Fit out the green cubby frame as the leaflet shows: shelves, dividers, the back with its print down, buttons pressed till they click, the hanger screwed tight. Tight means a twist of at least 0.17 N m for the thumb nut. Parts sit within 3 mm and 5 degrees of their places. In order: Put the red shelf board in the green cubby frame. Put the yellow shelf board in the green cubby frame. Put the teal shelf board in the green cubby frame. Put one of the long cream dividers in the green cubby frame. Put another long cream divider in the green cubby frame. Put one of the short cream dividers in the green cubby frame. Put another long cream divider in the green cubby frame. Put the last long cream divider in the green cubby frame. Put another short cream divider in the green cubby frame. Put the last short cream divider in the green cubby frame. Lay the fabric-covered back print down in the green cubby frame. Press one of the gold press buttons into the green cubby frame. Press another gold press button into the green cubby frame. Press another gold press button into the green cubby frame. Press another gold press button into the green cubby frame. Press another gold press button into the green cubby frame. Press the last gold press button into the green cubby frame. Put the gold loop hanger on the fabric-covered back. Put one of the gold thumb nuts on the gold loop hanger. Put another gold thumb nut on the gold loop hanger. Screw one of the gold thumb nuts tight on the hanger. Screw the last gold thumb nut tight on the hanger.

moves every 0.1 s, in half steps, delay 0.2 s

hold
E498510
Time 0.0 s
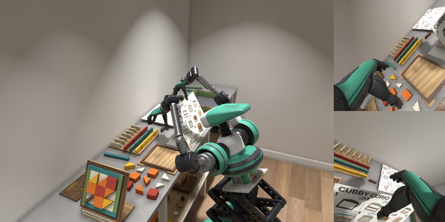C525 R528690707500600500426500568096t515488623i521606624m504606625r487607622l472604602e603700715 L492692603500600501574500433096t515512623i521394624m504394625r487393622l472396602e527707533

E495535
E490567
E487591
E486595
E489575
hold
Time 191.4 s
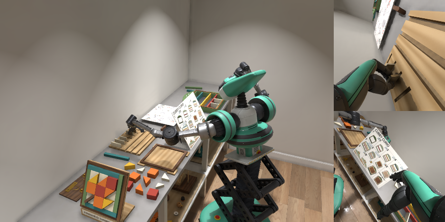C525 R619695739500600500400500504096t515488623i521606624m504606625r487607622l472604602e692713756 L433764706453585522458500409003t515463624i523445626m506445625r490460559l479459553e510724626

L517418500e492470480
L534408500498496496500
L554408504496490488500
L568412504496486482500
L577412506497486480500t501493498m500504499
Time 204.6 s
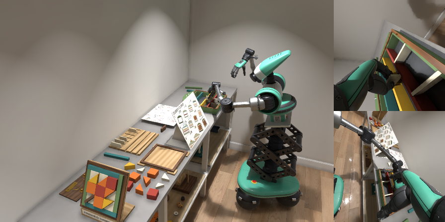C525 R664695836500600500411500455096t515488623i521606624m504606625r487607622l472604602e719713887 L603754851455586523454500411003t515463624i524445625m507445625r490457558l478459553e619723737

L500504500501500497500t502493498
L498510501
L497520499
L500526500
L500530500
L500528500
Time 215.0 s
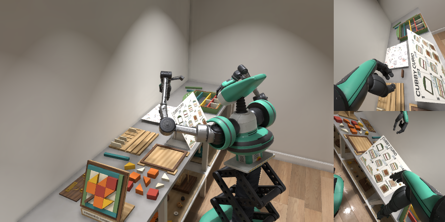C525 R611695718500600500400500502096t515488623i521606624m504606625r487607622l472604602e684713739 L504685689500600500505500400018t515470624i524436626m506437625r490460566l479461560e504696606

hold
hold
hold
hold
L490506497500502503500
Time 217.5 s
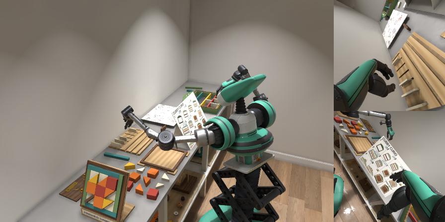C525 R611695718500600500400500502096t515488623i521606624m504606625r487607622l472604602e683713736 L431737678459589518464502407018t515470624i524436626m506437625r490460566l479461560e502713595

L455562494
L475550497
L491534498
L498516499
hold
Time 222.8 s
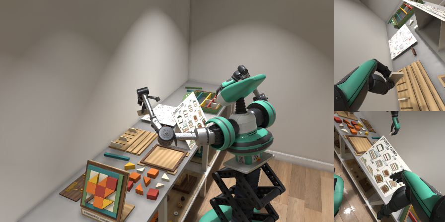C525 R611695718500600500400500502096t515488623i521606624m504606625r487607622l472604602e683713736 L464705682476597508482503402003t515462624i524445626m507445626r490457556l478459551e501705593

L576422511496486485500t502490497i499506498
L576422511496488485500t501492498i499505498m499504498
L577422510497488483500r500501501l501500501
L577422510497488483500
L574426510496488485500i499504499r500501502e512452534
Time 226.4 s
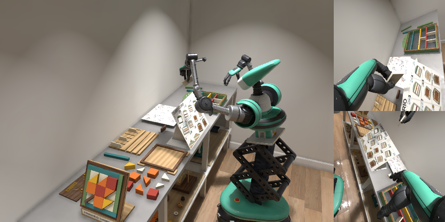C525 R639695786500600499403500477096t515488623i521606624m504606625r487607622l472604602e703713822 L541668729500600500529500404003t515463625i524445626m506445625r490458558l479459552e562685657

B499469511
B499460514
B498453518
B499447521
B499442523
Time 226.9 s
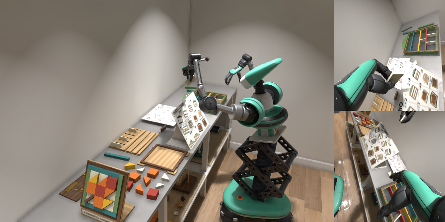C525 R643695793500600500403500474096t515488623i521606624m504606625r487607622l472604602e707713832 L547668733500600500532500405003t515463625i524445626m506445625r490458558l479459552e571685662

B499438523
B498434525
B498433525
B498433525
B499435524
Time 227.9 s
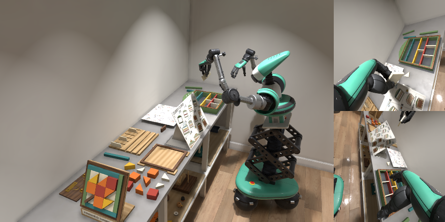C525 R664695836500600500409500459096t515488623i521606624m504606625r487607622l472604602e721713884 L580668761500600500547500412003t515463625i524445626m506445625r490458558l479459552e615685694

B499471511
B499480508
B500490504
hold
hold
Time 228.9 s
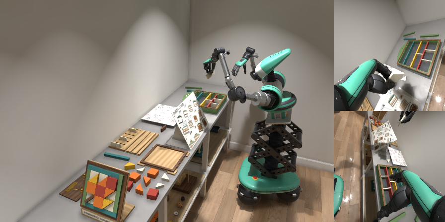C525 R669695849500600500411500454096t515488623i521606624m504606625r487607622l472604602e723713899 L588668770500600500551500414003t515463625i524445626m506445625r490458558l479459552e626685705

hold
hold
hold
L501510511499504503500
L498524523499510507500
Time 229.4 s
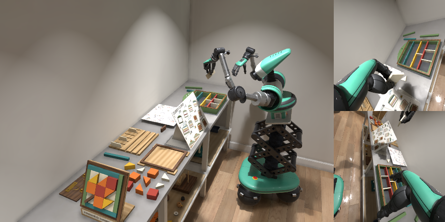C525 R669695849500600500411500454096t515488623i521606624m504606625r487607622l472604602e723713899 L588668770500600500551500414003t515463625i524445626m506444626r490458559l478459553e626685705

L494548545500518513500
L493564561501524517500
L492578572500528520500
L491582575499530521500t502491497m500504498
L492584577499532522500t502490497m500505498r500500499l500500499
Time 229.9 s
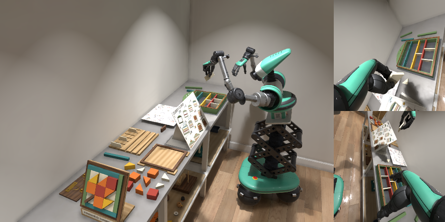C525 R669695849500600500411500454096t515488623i521606624m504606625r487607622l472604602e723713899 L587676778492600500541503409003t515463625i524446626m506444626r490458559l478459553e625691706

L493582579501532522500t502489497i498506498r500499498
L492584577501532522500l500500498e493538514
L492584577499532522500
L492584577499532522500l500499499
L492586577499532522500
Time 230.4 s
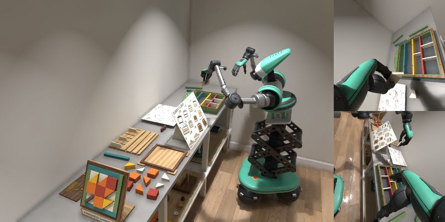C525 R669695849500600500411500454096t515488623i521606624m504606625r487607622l472604602e723713899 L583698798474597504513507401003t515463625i524445626m507445626r490457557l478459552e622702709

L489584576501532522500
L489584576501532522500
L491584575501532522500
L492582572499530522500
L492568559500526520500
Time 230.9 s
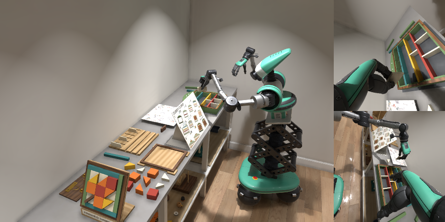C525 R669695849500600500411500454096t515488623i521606624m504606625r487607622l472604602e723713899 L580719817458590513484506402003t515463625i524445626m507445626r490457557l478458551e621712718

L494552545501522517500e501518522
L494542534501520515500
L495542531500518513500t502492497i499505498m499504498
L496552529l501501501
L497558526502504504500r500501501
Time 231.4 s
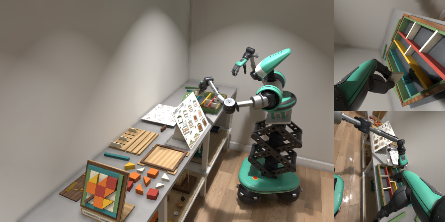C525 R669695849500600500411500454096t515488623i521606624m504606625r487607622l472604602e723713899 L578735832448583523462501408003t515463625i524445626m507445626r490457557l478458551e621718726

L498550514l501501502
L500532504
hold
L502504499
L500500500
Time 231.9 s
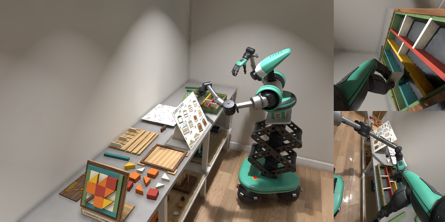C525 R669695849500600500411500454096t515488623i521606624m504606625r487607622l472604602e723713899 L577747837447581525457500410003t516463625i524445626m506445626r490458558l479459553e622724729

L500500500
hold
L500502500
L500508500503498501500
L500516500504498503500
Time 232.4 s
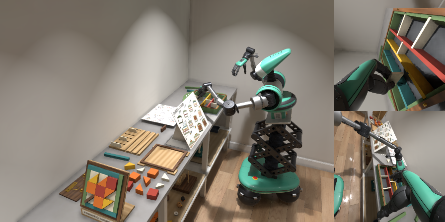C525 R669695849500600500411500454096t515488623i521606624m504606625r487607622l472604602e723713899 L577748837446581525457500410003t516463625i524445626m506445626r490458558l479459553e622724729

L500518500504498505500
L500514500
L500510500504500503500
L502508499
L501504497501504502500
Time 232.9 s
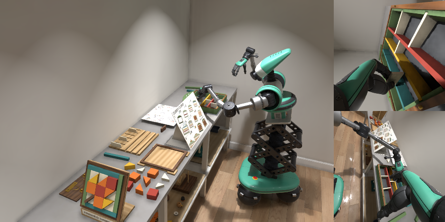C525 R669695849500600500411500454096t515488623i521606624m504606625r487607622l472604602e723713899 L577751837444579527458501409003t516463625i524445626m506445626r490458558l479459553e623726727

L498500496500508500500
L497500495500510500500t501492498r500500501
L499502498499506498500
L502502499498498496500
L504502503497494495500
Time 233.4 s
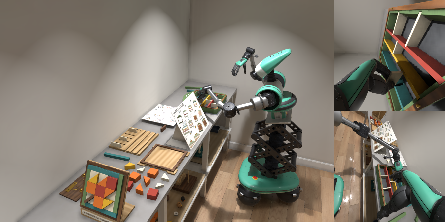C525 R669695849500600500411500454096t515488623i521606624m504606625r487607622l472604602e723713899 L577752837445578530453502412003t516463625i524445626m506445625r490458558l479459553e623728727

hold
hold
hold
L498500501497500499500
L496500502496500495500
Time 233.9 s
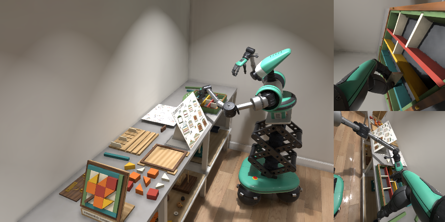C525 R669695849500600500411500454096t515488623i521606624m504606625r487607622l472604602e723713899 L577753837447580528456502410003t515463625i524445626m506445625r490458559l479459553e623727728

L496500502496500495500
L498500501497502495500
hold
L501500502498502496500
L498504501497500495500
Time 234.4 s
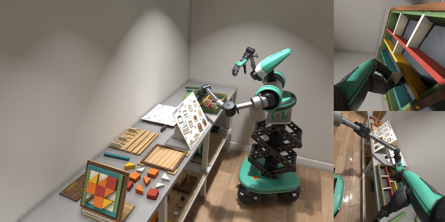C525 R669695849500600500411500454096t515488623i521606624m504606625r487607622l472604602e723713899 L576753837450582526455501411003t515463625i524445626m506445625r490458559l479459553e623726730

L496506502497498495500
L498504501498498496500
L500500500
hold
hold
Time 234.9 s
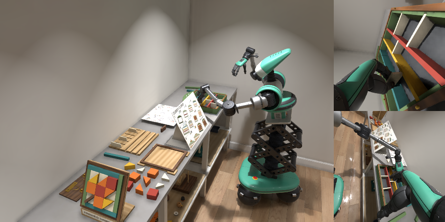C525 R669695849500600500411500454096t515488623i521606624m504606625r487607622l472604602e723713899 L576755837453585524456501410003t515463625i524445626m506445625r490458559l479459553e623726732

hold
L500504500
L500510500t500491497
L502518499501500502500
L502526499
L502530499
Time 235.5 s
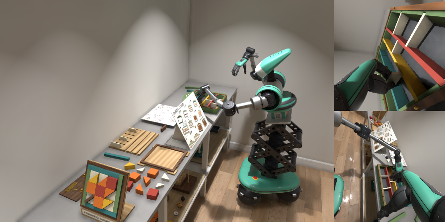C525 R669695849500600500411500454096t515488623i521606624m504606625r487607622l472604602e723713899 L576756837452584525456501410003t515463625i524445626m506445625r490458559l479459553e623727732

L500528500
L500522500
L500516500
hold
L500502500
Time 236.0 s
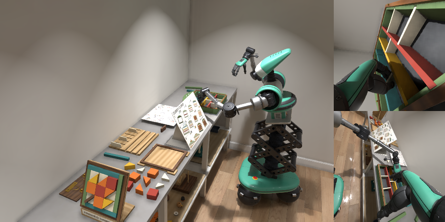C525 R669695849500600500411500454096t515488623i521606624m504606625r487607622l472604602e723713899 L576762837452584525456501410003t515463625i524445626m506445626r490458559l479459553e624730731

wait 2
Lt500496499i500502499m500502499
Lt501500500i500500501m500501500
Lt500501500i500499500m500499500
Lt500501500i500498500m500498500
Lt500502500i500497499m500497500
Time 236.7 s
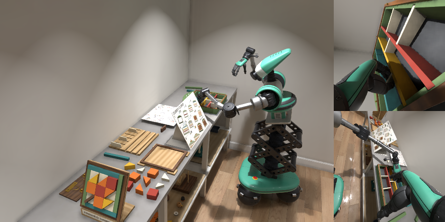C525 R669695849500600500411500454096t515488623i521606624m504606625r487607622l472604602e723713899 L576763837452584525456501410005t515464625i524444627m506444626r490458559l479459553e624730731

Lt500503500i500497500m500497500
Lt500505500i500493500m500494500r500500502l500500502
Lr500501505l500502503
Ll501502503
Li500499500r500501504l501502503
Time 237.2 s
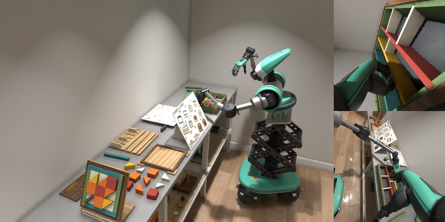C525 R669695849500600500411500454096t515488623i521606624m504606625r487607622l472604602e723713899 L576763837452584525456501410015t515469625i524438626m506439626r490458560l479459554e624730731

Ll500500502
Lr500500502
L502498499l500500501
Ll500500502
L500498500
L500498500e496492500
hold
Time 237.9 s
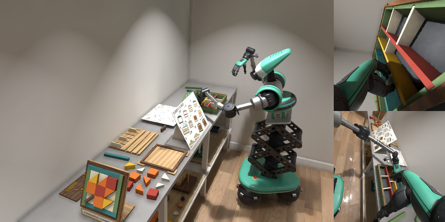C525 R669695849500600500411500454096t515488623i521606624m504606625r487607622l472604602e723713899 L576763837452584525456501410018t515470625i524436626m506437626r491459566l479461559e624730731

hold
L499490498
L499478498
L502458495
L503438488
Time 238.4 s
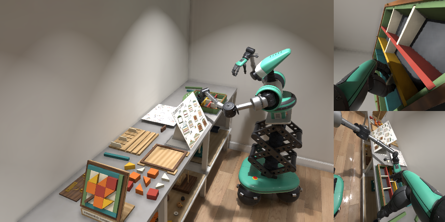C525 R669695849500600500411500454096t515488623i521606624m504606625r487607622l472604602e723713899 L576762837452584525456501410018t515470625i524436626m506437626r491459566l478461560e623729731

L502430477499496498500
L506442471499488494500
L505454469499484489500
L505460469499482487500
L506450457499478485500
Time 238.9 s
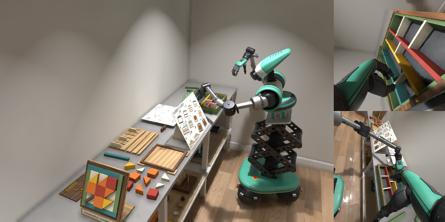C525 R669695849500600500411500454096t515488623i521606624m504606625r487607622l472604602e723713899 L577749833452585523459502409018t515470625i524436626m506437626r491459566l478461560e622724727

L510436442500472482500
L512422426500468480500e499464445
L512418422500468480500e501460445
L512420422500468480500
L513422423499468478500
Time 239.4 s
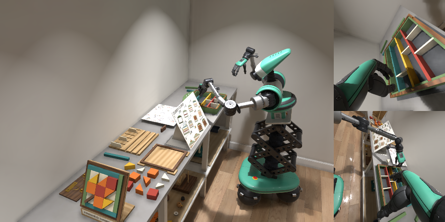C525 R669695849500600500411500454096t515488623i521606624m504606625r487607622l472604602e723713899 L579735821460591514480506402018t515470625i524436626m506437626r491459566l478461560e621718718

L511420424499466478500
L510420422499466478500
L512420422500468480500
L512418422500468480500
L512418422501468478500
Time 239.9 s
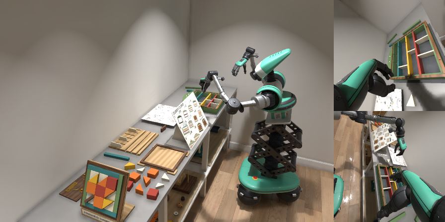C525 R669695849500600500411500454096t515488623i521606624m504606625r487607622l472604602e723713899 L583715801474596505510507401018t515470625i524436626m506437626r491459566l478461560e623710706

L512420422501466478500e510458475
L511422424499468478500e513458476
L510426427498470481500
L509438438499474485500
L506458455499482489500
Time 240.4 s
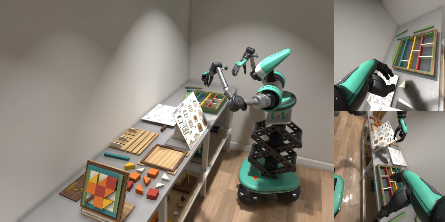C525 R669695849500600500411500454096t515488623i521606624m504606625r487607622l472604602e723713899 L586695781491600501539504408018t515470625i524436626m506437626r491459566l478461560e626701699

L502474475498490492500
L500488491
L502496499
hold
hold
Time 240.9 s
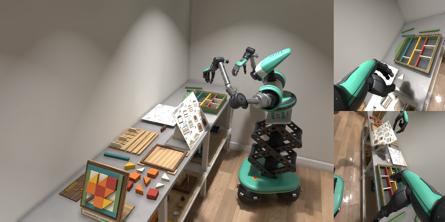C525 R669695849500600500411500454096t515488623i521606624m504606625r487607622l472604602e723713899 L588685771500600500552500414018t515470625i524436626m506437626r491459566l478461560e627696697

hold
B500505498
B501513495
B501522492
B501531489
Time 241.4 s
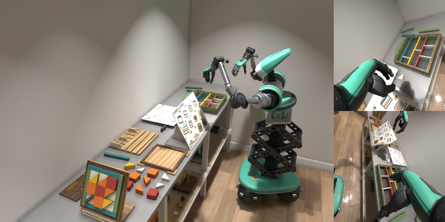C525 R669695849500600500411500455096t515488623i521606624m504606625r487607622l472604602e723713899 L588685771500600499551499414018t515470625i524436626m506437626r491459566l478461560e627696697

B502540485
B503548482
B503554480
B503560478
B504565476
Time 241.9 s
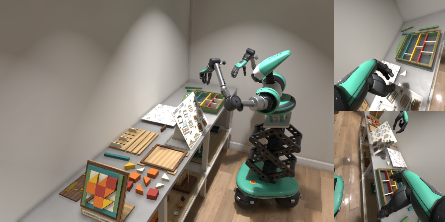C525 R664695834500600500409500459096t515488623i521606624m504606625r487607622l472604602e721713884 L579685761500600499547499412018t515470625i524436626m506437626r491459566l478461560e616696687

B504568475
B504570474
B504570474
B504569474
B504566475
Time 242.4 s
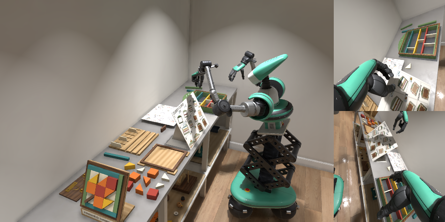C525 R653695811500600500406500467096t515488623i521606624m504606625r487607622l472604602e715713856 L562685745500600499539499408018t515470625i524436626m506437626r491459566l478461560e593696668

B504563476
B503558479
B502552481
B502544484
B502536486
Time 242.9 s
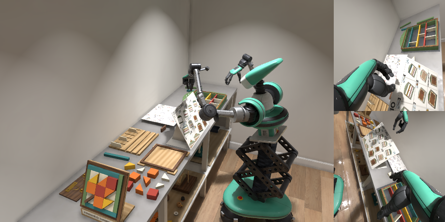C525 R641695789500600500403500475096t515488623i521606624m504606625r487607622l472604602e706713829 L545685731500600499531499405018t515470625i524436626m506437626r491459566l478461560e569696652

B502527490
B501518493
B500509497
B499506498
B498509497
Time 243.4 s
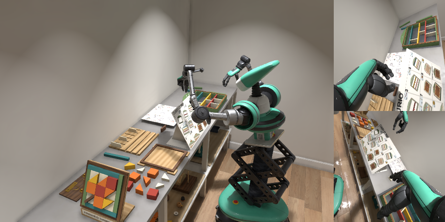C525 R635695779500600500402500479096t515488623i521606624m504606625r487607622l472604602e701713815 L537685725500600500528499404018t515470625i524436626m506437626r491459566l478461560e556696644

B496516494
B495523492
B493531490
B492537488
B491543485
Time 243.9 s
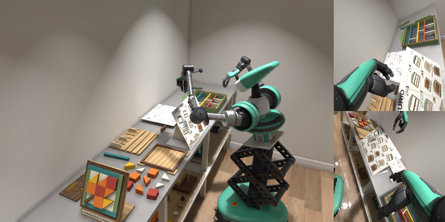C525 R634695774500600500402500481096t515488623i521606624m504606625r487607622l472604602e700713809 L535685721500600499526499403018t515470625i524436626m506437626r491459566l478461560e553696640

B490548483
B489553482
B488557481
B488560480
B487562479
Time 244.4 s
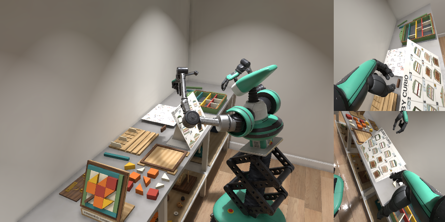C525 R627695755500600500401500486096t515488623i521606624m504606625r487607622l472604602e696713787 L525685708500600499520499402018t515470625i524436626m506437626r491459566l478461560e539696627

B487562479
B487562479
B488561479
B488559480
B488556481
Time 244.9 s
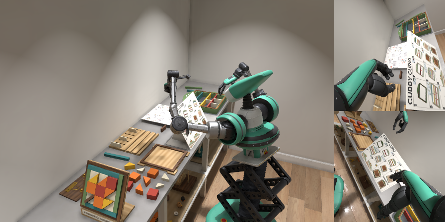C525 R617695730500600500400500493096t515488623i521606624m504606625r487607622l472604602e688713758 L512685690500600499513499401018t515470625i524436626m506437626r491459566l478461560e520696609

B489552483
B490547484
B491542486
B492536488
B494529490
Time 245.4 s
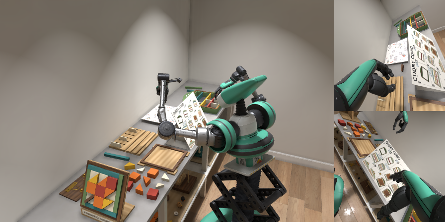C525 R606695710500600500400500500096t515488623i521606624m504606625r487607622l472604602e679713732 L499685677500600500507500400018t515470625i524436626m506437626r491459566l478461560e502696595

B495522492
B497515495
hold
hold
hold
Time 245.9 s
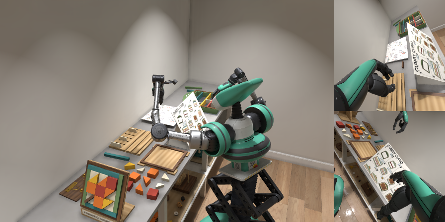C525 R601695701500600500400500503096t515488623i521606624m504606625r487607622l472604602e674713720 L493685671500600500504500400018t515470625i524436626m506437626r491459566l478461560e492696588

hold
hold
hold
hold
hold
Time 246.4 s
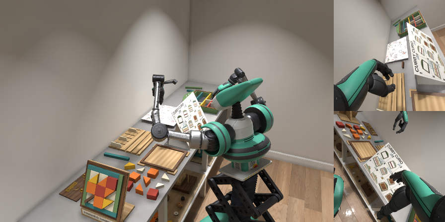C525 R601695701500600500400500502096t515488623i521606624m504606625r487607622l472604602e674713720 L493685671500600499504499400018t515470625i524436626m506437626r491459566l478461560e492696588

L490508500500502503500
L475520497501504506500
L451538496503508510500
L432552495503512512500
L420562494504514515500
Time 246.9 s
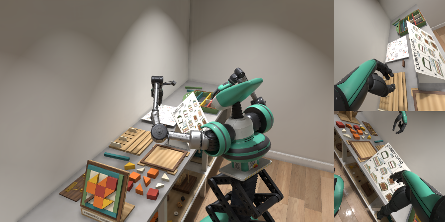C525 R602695701500600500400500502096t515488623i521606624m504606625r487607622l472604602e674713720 L490688671497600500502500400018t515470625i524436626m506437626r491459566l478461560e492697587

L416566493504514518500
L413566493504514518500
L413568493504514518500
L413568493504516518500
L413568493506516519500
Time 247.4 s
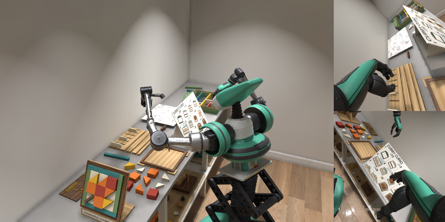C525 R601695701500600500400500503096t515488623i521606624m504606625r487607622l472604602e674713720 L469704670484599504490502401018t515470625i524436626m506437626r491459566l478461560e491704580

L413568493506514519500
L413568493504514518500e502512487
L413568493503514520500e501514498
L413566493505514521500e500518507
L413568493504516518500e501520516
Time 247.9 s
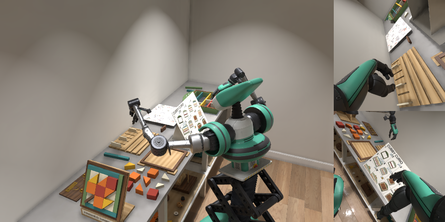C525 R601695701500600500400500503096t515488623i521606624m504606625r487607622l472604602e674713720 L446722668470595510476503403018t515470625i524436626m506437626r491459566l478461560e492709576

L413568493504516518500
L415570494505516521500
L419570495506516522500
L435570494504512515500
L452566497503506510500
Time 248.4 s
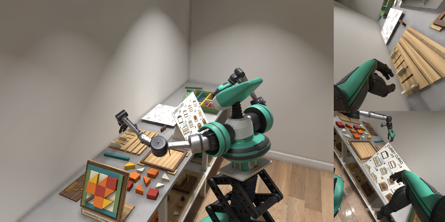C525 R601695701500600500400500503096t515488623i521606624m504606625r487607622l472604602e673713720 L423739666457588519462501407018t515470625i524436626m506437626r491459566l478461560e492714581

L473554500
L490538500
L498516499
hold
hold
